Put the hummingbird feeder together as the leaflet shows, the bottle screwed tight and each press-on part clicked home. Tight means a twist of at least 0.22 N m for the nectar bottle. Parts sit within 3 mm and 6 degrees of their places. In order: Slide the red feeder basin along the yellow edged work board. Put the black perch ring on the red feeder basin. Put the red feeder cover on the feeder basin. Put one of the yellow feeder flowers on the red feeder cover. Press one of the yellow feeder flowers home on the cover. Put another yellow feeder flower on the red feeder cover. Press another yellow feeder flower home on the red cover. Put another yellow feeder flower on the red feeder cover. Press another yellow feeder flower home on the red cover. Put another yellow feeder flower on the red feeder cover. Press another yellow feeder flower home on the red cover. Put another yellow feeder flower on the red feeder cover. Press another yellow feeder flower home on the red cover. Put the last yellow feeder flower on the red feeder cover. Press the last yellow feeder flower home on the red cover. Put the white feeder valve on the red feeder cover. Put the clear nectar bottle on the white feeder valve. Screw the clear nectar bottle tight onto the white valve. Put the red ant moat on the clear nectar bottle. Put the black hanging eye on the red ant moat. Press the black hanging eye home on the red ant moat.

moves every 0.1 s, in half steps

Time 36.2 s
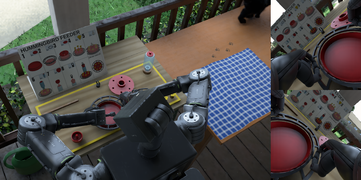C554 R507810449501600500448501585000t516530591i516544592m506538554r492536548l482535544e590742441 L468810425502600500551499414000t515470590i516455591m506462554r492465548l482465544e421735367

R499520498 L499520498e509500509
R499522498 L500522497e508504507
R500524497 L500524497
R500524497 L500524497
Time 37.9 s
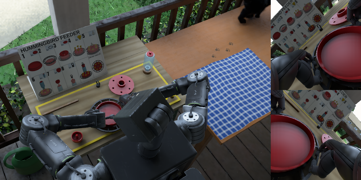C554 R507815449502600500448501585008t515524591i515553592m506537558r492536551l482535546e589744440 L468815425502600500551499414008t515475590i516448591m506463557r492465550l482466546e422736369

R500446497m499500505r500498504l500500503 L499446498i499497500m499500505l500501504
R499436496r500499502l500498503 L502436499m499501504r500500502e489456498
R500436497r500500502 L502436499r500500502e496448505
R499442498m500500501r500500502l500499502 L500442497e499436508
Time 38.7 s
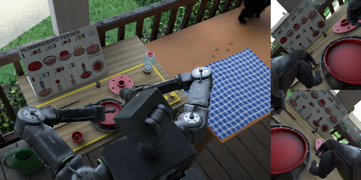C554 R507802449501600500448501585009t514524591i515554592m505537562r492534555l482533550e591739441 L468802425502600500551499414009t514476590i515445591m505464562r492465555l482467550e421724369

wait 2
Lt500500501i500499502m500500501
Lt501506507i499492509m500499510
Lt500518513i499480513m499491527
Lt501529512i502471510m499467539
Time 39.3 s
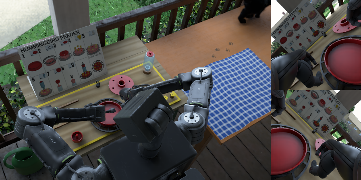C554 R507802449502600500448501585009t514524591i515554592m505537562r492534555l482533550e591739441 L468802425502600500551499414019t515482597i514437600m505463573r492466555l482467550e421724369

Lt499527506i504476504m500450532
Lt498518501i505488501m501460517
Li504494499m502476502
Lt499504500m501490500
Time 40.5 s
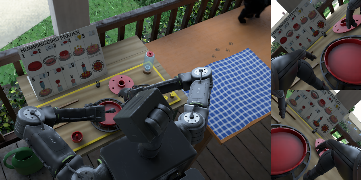C554 R507802449502600500448501585078t513493604i518587605m505579606r492534555l482533550e591739441 L468802425502600500551499414081t513510603i519414605m505410605r492466555l482467550e421724369

Rt499494498i503503499m501516500
Rt499498499
R500498503498502501500t499504501i501497501m500497500 L498496497t499496501i501502500m500503500
R499496523497508510500t500509501i500493500m500489500 L487488492501508494500t499491501i501507500m500509500
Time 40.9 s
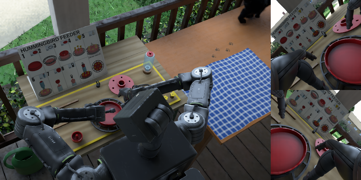C554 R507802449501600500448501586081t513492604i520585606m505587606r492534555l482533550e591739441 L468802425502600500551499414081t513508604i520416606m505412605r492466555l482467550e421724369

R498492551493514520500t500509501i500490500m500488500e518490494 L475478486502518486500t500487501i500509500m500512500
R495488585489524533500i500491499m500490499e528488492 L459464478505530476500t500487500i500507499m500512500
R493484612485530543500t500505500i500498500m500496500e530488490 L444452471506538471500t500490500i500508499m500511500
R492482632483536552500t500502500i500501500m500499500 L431442464507546465500t500494500i500502500m500504500
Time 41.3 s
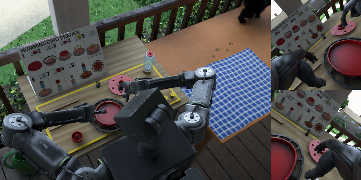C554 R505800462485599494459499591063t513501604i520576606m505576605r492534555l482533550e594737440 L462797422513599500538495407054t513494605i520427605m505426605r492466555l482467550e413721359

R493482639481538556500t500513500i500495500m500495500r500500499l501500499 L426436460509552461500t501478498i499511500m500512499r500500498l500500498
R495496632482538553500t500503500i500498500m500499500r500500501l501500500 L425432458509554459500t500498500i500501500m500501500r500500501l500501500e444450360
R496510617485534548500t500510500i500497500m500495499r499500500 L427430462511554457500t501488498i500507499m500507499r500500499l500500499e461456375
R498532586490524534500t500496500i500501500m500502500r500500501 L428432469512548459500t500510500i501497499m500497500r500500501l500500501e471482390
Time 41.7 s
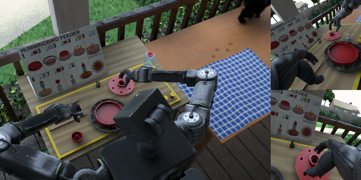C554 R503800481458590490477500597052t513509605i520574606m505572605r492534555l482533550e596738439 L452787415533594496508492401038t513483604i520432605m505432605r492466555l482467549e403713338

R499546553494516522500 L433436477513544463500i500498500e478518409
R499542526t500495500 L444444481514536468500e484536427
R500528510499504506500m500501500 L455454483510530473500e488546447
L472470486507520482500e494536468
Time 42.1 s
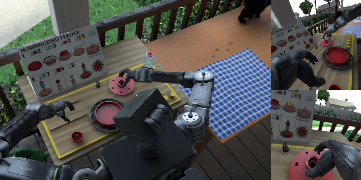C554 R503806486451587491482500598057t513504605i520574606m505575605r492534556l482533550e594742439 L443779413547588493489498401050t513492604i520429605m505430605r492466555l482467550e400716325

L486482491505512489500e498522487
R500500497
hold
hold
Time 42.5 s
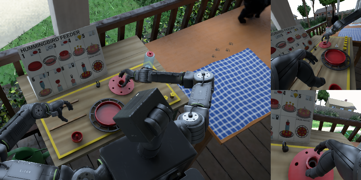C554 R503806486451587491482500598057t513504605i520574606m505575605r492534556l482533550e594743439 L442778412549587493485500401050t513492604i520429605m505430605r492466555l482467550e400719323

hold
R502508499
R502518499
R502526499
R502528499t500502500i500498500m500497500
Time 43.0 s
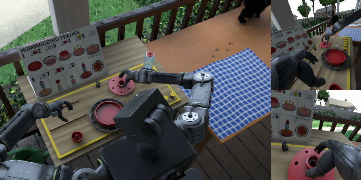C554 R503808487451587491482500598057t513504605i520574606m505575605r492534556l482533550e593744439 L442778412549587493485500401050t513492604i520429605m505430605r492466555l482467550e400719323

R502524499t500504500i500496500m500495500
Rm500495500
R502508499t500504500i500496500m500495500
Rt500504500i500496500m500495500
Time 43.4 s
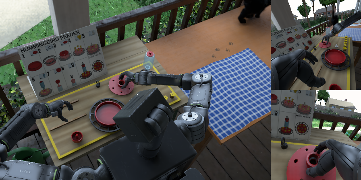C554 R503811487451587491482500598049t513508605i520570606m506570605r492534556l482533550e593745438 L442778412549587493485500401050t513492604i520429605m505430605r492466555l482467550e400719323

Ri500496500m500495500
Rt500504500i500495500
Rt500504500i500495500m499495500
Rt500499500i500495500m499495500
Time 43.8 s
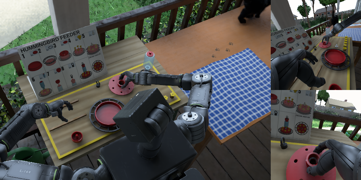C554 R503811487451587491482500598043t513511605i520565606m506568605r492534556l482533550e593746438 L442778412549587493485500401050t513492604i520429605m505430605r492466555l482467550e400719323

Ri500494500
Ri500499500m500494500
hold
Rm500494500
R501498494
R499478491m499494500
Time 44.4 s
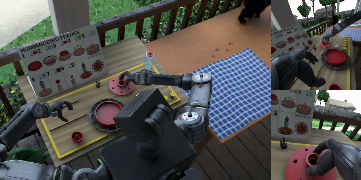C554 R503811487451587491482500598042t513509605i520563606m506564606r492534556l482533550e593746438 L442778412549587493485500401050t513492604i520429605m505430605r492466555l482467550e400719323

R498456484t500501500i500498500m499498500
R490434460t500510499i500495499m499496498r500500499l500500499
R481428430502500499500t501519497i499491498m500493497r500500497l500500498e517478500
R471436400e510486500
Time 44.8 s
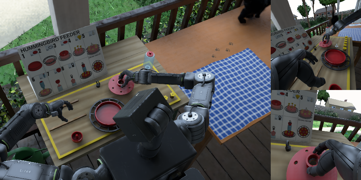C554 R501804482451587491482500598039t512510604i520561605m505562605r492534555l482533549e595743438 L442778412549587493485500401050t513492604i520429605m505430605r492466555l482467550e400719323

R466450379500500497500t501519497i499491498m500492497l500500498e498496501
R462460367t502521497i499490498m500491497r500500498l501500498e490504503
R457466360500500497500t502523495i499489497m499489496r500500498
R458468358t502524495i499488497r500500498l500500498
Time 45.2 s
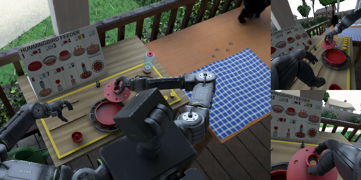C554 R496797464452588492483500598038t512511605i520561605m505562605r492534552l483533547e595743438 L442778412549587493485500401050t513492604i520429605m505430605r492466555l482467550e400719323

R459472359r500500498l500500498
R463486368500498497500m500489497r499500498
R468504385
R477528415r500501498l500501498e454538499
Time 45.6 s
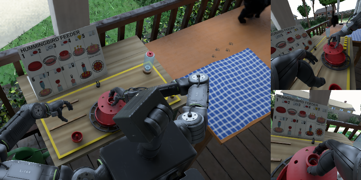C554 R490795443454588492482499598037t512511604i520561605m505561605r492534550l482533545e588748439 L442778412549587493485500401050t513492604i520429605m505430605r492466555l482467550e400719323

R485542446e468532496
R494536475
R499524488
Rr499501499l500501499
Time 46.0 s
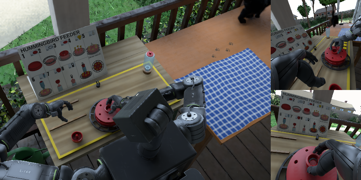C554 R488800437454588492482499598037t512511604i520561605m505561605r492535548l482534543e585752439 L442778412549587493485500401050t513492604i520429605m505430605r492466555l482467550e400719323

hold
hold
hold
R502500499499500506500
R503502500498500511500
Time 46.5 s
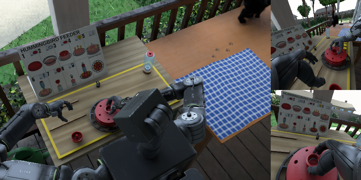C554 R488801437453588492482500598037t512511604i520561605m505561605r491535547l482535542e585752438 L442778412549587493485500401050t513492604i520429605m505430605r492466555l482467550e400719323

R504504499496500515500
R506504501496500515500
R504502499497500512500
hold
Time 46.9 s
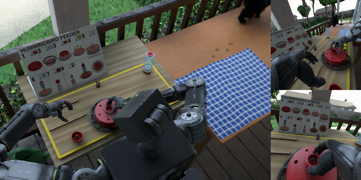C554 R488801437448585490482500598037t512511604i520561605m505561605r491535547l482535542e588753437 L442778412549587493485500401050t513492604i520429605m505430605r492466555l482467550e400719323

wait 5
R503498500
hold
hold
hold
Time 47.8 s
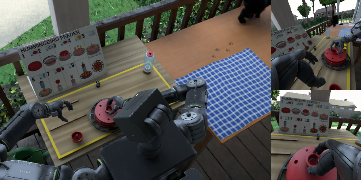C554 R488801437446583490482500598037t512511604i520561605m505561605r491535547l482535542e589753437 L442778412549587493485500401050t513492604i520429605m505430605r492466555l482467550e400719323

R502506499501500502500
R502514499
R502520499
R502520499
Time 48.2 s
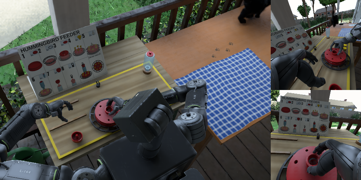C554 R488803437445583490482500598037t512511604i520561605m505561605r491535547l482535542e589754436 L442778412549587493485500401050t513492604i520429605m505430605r492466555l482467550e400719323

R502514499
R502508499
hold
R502500499
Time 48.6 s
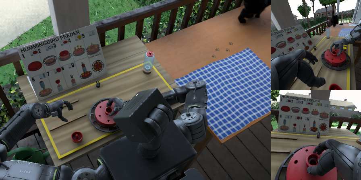C554 R488805437445583490482500598037t512511604i520561605m505561605r491535547l482535542e589755436 L442778412549587493485500401050t513492604i520429605m505430605r492466555l482467550e400719323

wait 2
R502504499t503533491i497483496m500485495r500501500
R499510498t503535489i497482495m500484494
R499516498t503537488i498480494m500482494
R496520498
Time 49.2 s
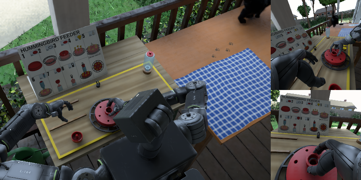C554 R488805437445583491482499598037t513512605i520561605m506561605r491536547l482535542e589755436 L442778412549587493485500401050t513492604i520429605m505430605r492466555l482467550e400719323

R496526498
R493530498
hold
hold
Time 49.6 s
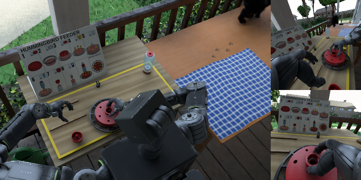C554 R488806438444583491482499598037t514511604i521560605m507560604r491536547l482535542e588756435 L443778412549587493485500401050t513492604i520429605m505430605r492466555l482467550e400719323

R495516496499500498500
R498508497
R500498497t501539488i497482495m497483495e498494504
R503492498e499488506
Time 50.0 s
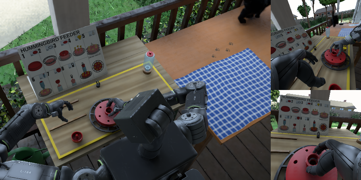C554 R488806438445583491482499598037t515511605i521560605m507560604r491536547l482535542e588756435 L442778412549587493485500401050t513492604i520429605m505430605r492466555l482467550e400719323

R503490498
hold
hold
hold
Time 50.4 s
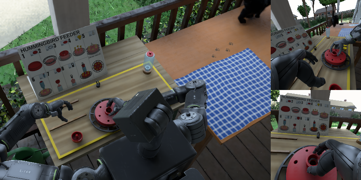C554 R488805438445583490482499598036t512511605i520560605m505560605r491536547l482535542e588755436 L442778412549587493485500401050t513492604i520429605m505430605r492466555l482467550e399719323

Rt505538487i498481494m500482492
hold
hold
R502500499t502520497i499490498m500491497
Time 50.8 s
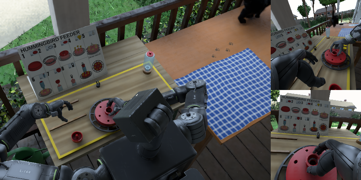C554 R488805437445583490482499598036t513511605i520560605m505560605r491536547l482535542e589754436 L442778412549587493485500401050t513492604i520429605m505430605r492466555l482467550e399719323

R502502499t499500500i499500500m499500500
Rt499499500i500501500m499501500
Rt499499500i500502500m500502500
Rt500499500i500502500m500502500
R502500499t500498500i500503500m500503500
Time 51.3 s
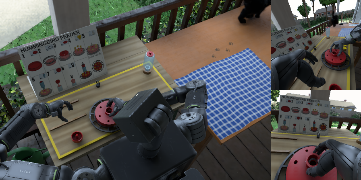C554 R488805437445583491482499598043t512508605i520563605m505563605r491536547l482535542e589755436 L442778412549587493485500401050t513492604i520429605m505430605r492466555l482467550e400719323

Rt500495499i500508500m500508500r500498502l500499503
Ri500510500m500510500r500499503
R500490497t501497500r500498506l500498505
R500480497t501500501m501506500l500499503
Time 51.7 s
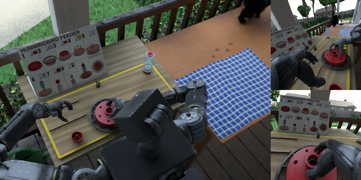C554 R488805437445583490482499598056t512503604i520573606m505572605r491534552l482533546e589755436 L442778412549587493485500401050t513492604i520429605m505430605r492466555l482467550e400719323

R502472499m500502500r500500503
R502472499r500500502l501500501
R502480499t500501500r500500502l501500501
Rl501500501
